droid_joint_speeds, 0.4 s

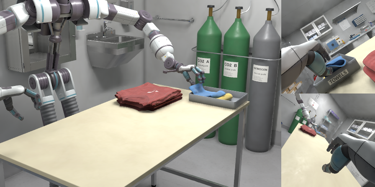R joints 44 77 -43 67 153 -79 -103, 576 -609 183, 18 46 -87, 30 81 50, 60, tips 21 18 153, 30 98 155, 6 98 155. L joints 38 78 -60 96 -74 -31 152, 685 543 91, 71 -4 -71, -70 4 -71, 32, tips 22 -32 153, 30 -84 155, 6 -84 155. Torso joints 531. Base. Camera 2035 -1506 764, -64 71 -29, 74 67 0

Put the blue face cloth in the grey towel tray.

[0.00, 0.00, 0.00, 0.00, 0.00, 0.00, 0.00, 0.50, 0.000, 0.000, 0.000, 0.000, 0.000, 0.000, 0.000, 0.000, 0.000, 0.09, 0.00, -0.06, 0.03, 0.30, 0.04, -0.25, 0.76, 0.000, -0.009, -0.003, 0.000, 0.008, -0.002, 0.000, 0.006, -0.001, -0.001, 0.000, 0.000, 0.000]
